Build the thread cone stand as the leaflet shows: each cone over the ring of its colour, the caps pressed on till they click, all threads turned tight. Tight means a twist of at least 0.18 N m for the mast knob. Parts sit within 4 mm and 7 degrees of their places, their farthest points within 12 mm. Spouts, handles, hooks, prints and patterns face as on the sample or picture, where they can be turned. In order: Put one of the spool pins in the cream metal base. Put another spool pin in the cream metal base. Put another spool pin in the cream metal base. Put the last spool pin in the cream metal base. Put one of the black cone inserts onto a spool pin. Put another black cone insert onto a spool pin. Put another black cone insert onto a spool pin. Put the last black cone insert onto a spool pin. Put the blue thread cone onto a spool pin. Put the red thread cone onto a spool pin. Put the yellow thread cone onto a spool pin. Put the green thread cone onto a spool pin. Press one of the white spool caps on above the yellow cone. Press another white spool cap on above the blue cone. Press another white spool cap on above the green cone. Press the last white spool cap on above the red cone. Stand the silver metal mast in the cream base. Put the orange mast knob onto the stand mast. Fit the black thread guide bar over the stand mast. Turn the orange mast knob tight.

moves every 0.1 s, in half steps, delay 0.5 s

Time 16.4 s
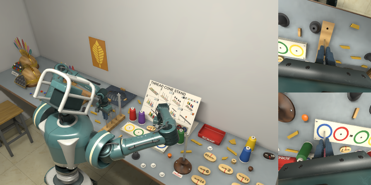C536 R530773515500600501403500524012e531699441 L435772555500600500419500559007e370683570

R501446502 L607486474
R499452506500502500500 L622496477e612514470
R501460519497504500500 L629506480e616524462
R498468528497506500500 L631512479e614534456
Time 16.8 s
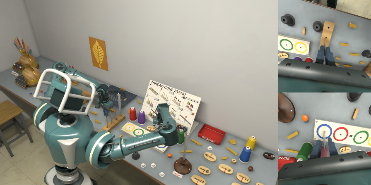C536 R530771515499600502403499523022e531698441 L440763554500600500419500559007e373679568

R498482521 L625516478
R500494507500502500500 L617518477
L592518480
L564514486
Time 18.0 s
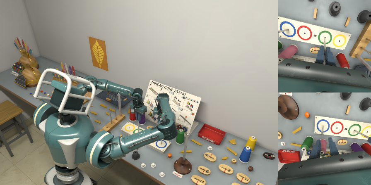C536 R530758520500600501404500527025e529693444 L493766543500600500419500559007e421694548

L498514501
L500514500
L500516500
L500516500
L500516500
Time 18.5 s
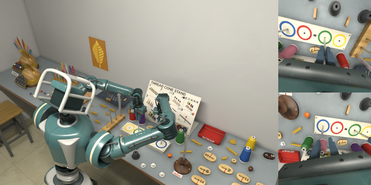C536 R530758520500600501404500527025e529693444 L493767543501600501419500559007e420694549

hold
L500516500
R501502502
L500514500
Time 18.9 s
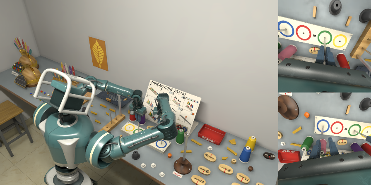C536 R530758520500600501404500527025e529693444 L493768543501600502419500559007e420695549

L500500500500500500500
L500486500
L500482500
hold
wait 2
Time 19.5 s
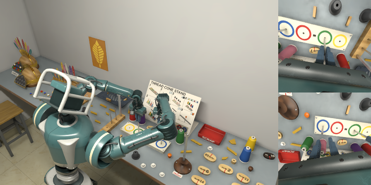C536 R530758520500600501404500527025e529693444 L493768543501600502419500559007e420695549

L500504500
L499508498
L499512498
L499514498
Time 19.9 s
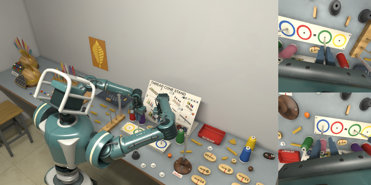C536 R530758520500600501404500527025e529693444 L493766543501600502419500559007e420694549

L500516500
L500516500
L500512500
hold
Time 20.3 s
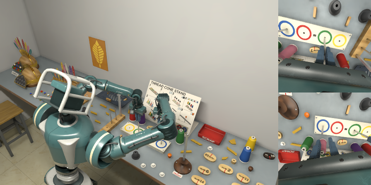C536 R530758520500600501404500527025e529693444 L493768543501600502419500559007e420694549

hold
L501516502
L501526502
L501532502498500501500
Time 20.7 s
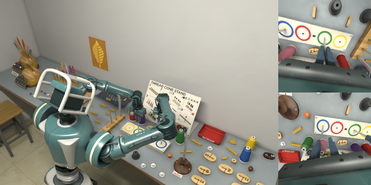C536 R530758520500600501404500527025e529693444 L493770543501600502419500559007e420696549

L501532502e508512497
hold
L500518500
hold
hold
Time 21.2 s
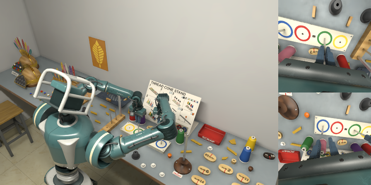C536 R530758520500600501404500527025e529693444 L493772543501600502419500559007e421698549

L500510500500500500510
L500502500500500500511
L501494502
L500488500500500500504
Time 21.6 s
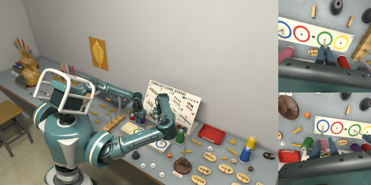C536 R530758520500600501404500527025e529693444 L493773543501600502419500559007e422697549

L500472500
L501448502
L498428507
R496500501 L492416513500500500503
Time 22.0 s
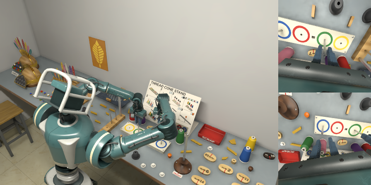C536 R530758520500600501404500527025e529693444 L493774543501600502419500559018e421697549

R475502503 L484406532
R449504508 L472398550
R419506515 L463396564e458452513
R397508521 L458400571
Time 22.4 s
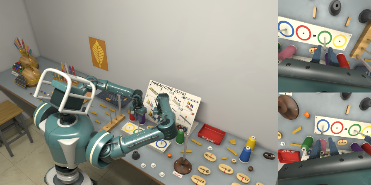C536 R530758520500600501404500527025e529693444 L493764544500600502419500559022e420693549

R386508527e481480549 L454402573
R382506532e473478562 L452406573
R381504537e468482571 L452410573
R382504542e462486577 L455416567
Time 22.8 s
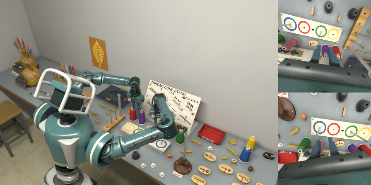C536 R520759521500600500404500527025e529692447 L488742553501600501419500559025e413683551

R385506547500500500500e454490583 L465434553
R389504554e444492586 L474454536
R393502561 L489478518
R395498567 L498492507
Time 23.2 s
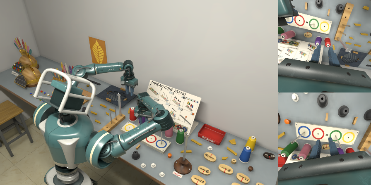C536 R495760528500600500404500527025e523687460 L477722569501600501419500559025e404677554

R402498572
R406498578503500500500
R414496583e412514569
R426494582
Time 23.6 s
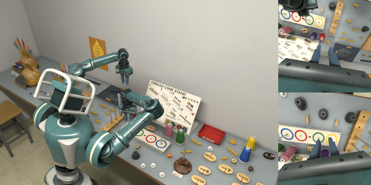C536 R470761538500600500404501527025e511686478 L471711577501600501419500559025e402674553

R448494568
R468496551
R488498528
R497500510
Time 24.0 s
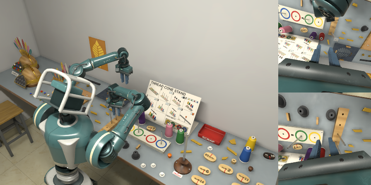C536 R450760555500600500404500527025e493689495 L471711577501600501419500559025e403674553

hold
hold
R500526497
R498552494
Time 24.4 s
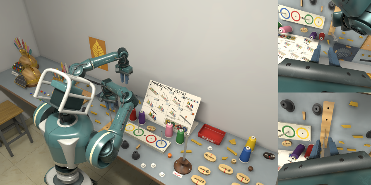C536 R441760565500600500404500527025e481693502 L471711577501600501419500559025e402674553

R498562494
R500554497
R500534500
R500512500
hold
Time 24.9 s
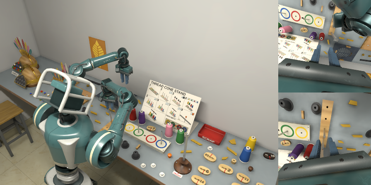C536 R441763565500600501404500527025e482695503 L471711577501600501419500559025e402674553

R500500500499500498475
hold
R500500500500500500500
hold
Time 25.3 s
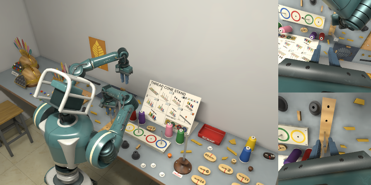C536 R441773565500600501404500527025e482699504 L472711577501600501419500559025e402674553

hold
hold
hold
hold
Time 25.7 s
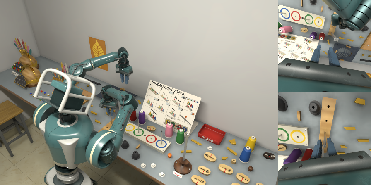C536 R441773565500600500404500527009e482699504 L471711577501600501419500559025e402674553

R500478500
R502456499
R506446495
R517450490
R543460474e539464472
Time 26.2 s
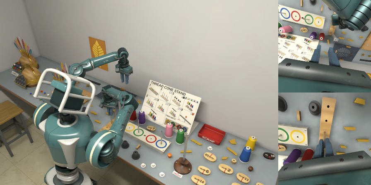C536 R441773565500600500404500527007e482699504 L471711577501600501419500559025e402674553

R571472458e563464457
R591484445e582472443
R601494438e586484437 L499504498
R604502436e585492430 L489524498505500496500
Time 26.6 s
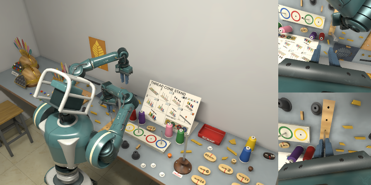C536 R443763564500600501404500527007e484694502 L471711577501600501419500559025e402674553

R604506439e576494427 L477550499508500494500
R602508443 L463574500511500492500
R599510445 L453592497515500489500
R600512447 L449604495518502487500
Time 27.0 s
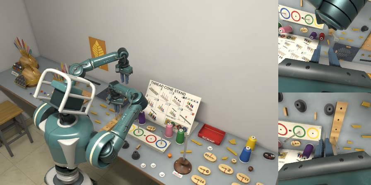C536 R461759553500600501404500527007e500688490 L471711577501600501419500559025e402674553

R605514448e547512429 L448610496519502486500e421508528
R607516449e541512430 L450612499518500484500e437512522
R600518454e534516438 L453610500517500485500e450518519
R580516464e525516452 L463594500513502491500e470520517
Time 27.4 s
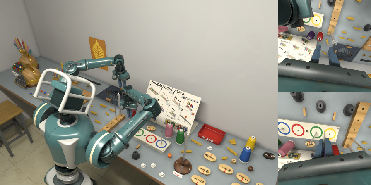C536 R483760541500600501404500527007e516688474 L464726577507599510419499559025e387674561

R558514475497500500500e515512469 L478570501510502493500e488516511
R533508488 L491538501
L496514501
hold
